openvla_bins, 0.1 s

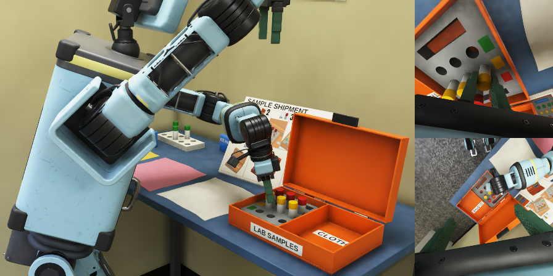R 153 -254 1233, -2 96 28, -14 -28 95, 110. L 182 170 1428, 23 94 27, 6 -29 96, 24. Base. Camera 636, 2 -96 -28

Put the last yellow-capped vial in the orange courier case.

128 128 128 128 128 128 255 128 128 128 129 128 128 90 128 128 128
